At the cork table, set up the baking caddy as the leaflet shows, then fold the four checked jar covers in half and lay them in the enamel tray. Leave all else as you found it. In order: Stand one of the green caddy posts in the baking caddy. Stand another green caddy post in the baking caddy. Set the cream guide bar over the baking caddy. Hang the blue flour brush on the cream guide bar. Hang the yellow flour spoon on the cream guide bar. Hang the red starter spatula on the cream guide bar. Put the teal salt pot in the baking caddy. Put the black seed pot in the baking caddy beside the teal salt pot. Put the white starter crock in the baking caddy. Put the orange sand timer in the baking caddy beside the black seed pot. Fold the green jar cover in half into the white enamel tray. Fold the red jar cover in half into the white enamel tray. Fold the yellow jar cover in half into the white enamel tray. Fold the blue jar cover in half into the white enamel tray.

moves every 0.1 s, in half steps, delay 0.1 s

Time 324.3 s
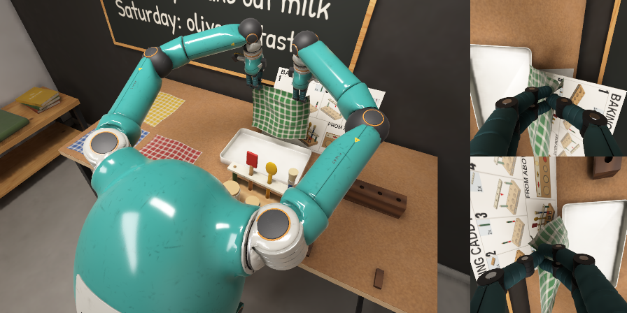C546 R559636455517594529457534416000t500485642i512494643m488494643e576602372 L522637478517594529543466584000t500507644i512496646m488497646e440601449

hold
hold
hold
hold
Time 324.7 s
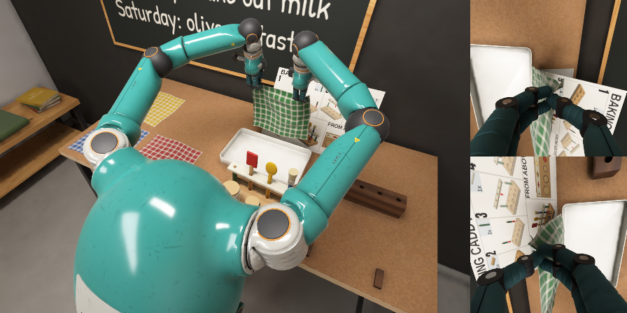C546 R559636455517594529457534416000t500485642i512494643m488494643e576602372 L522637478517594529543466584000t500507644i512496646m488497646e440601449

hold
hold
hold
hold
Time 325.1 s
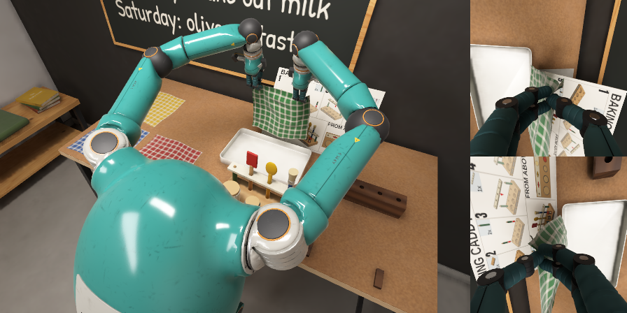C546 R559636455517594529457534416000t500485642i512494643m488494643e576602372 L522637478517594529543466584000t500507644i512496646m488497646e440601449

hold
hold
hold
hold
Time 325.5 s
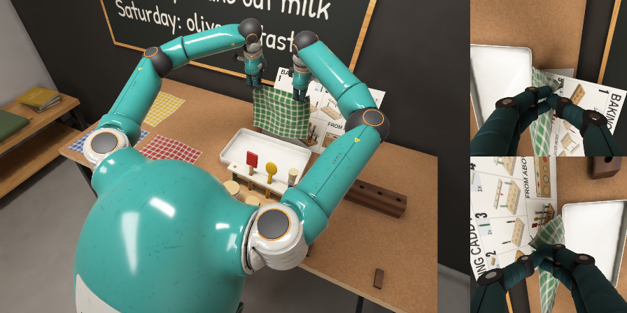C546 R559636455517594529457534416000t500485642i512494643m488494643e576602372 L522637478517594529543467584000t500507644i512496646m488497646e440601449

hold
hold
hold
hold
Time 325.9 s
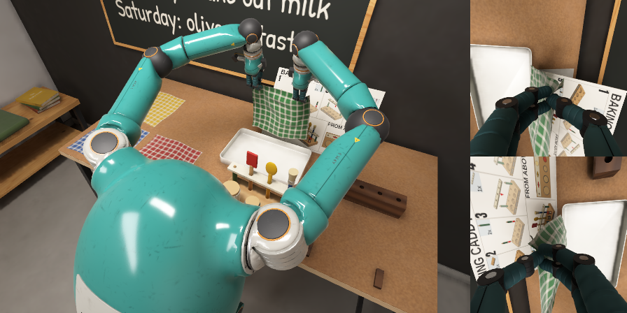C546 R559636455517594529457534416000t500485642i512494643m488494643e576602372 L522637478517594529543467584000t500507644i512496646m488497646e440601449

hold
hold
hold
hold
hold
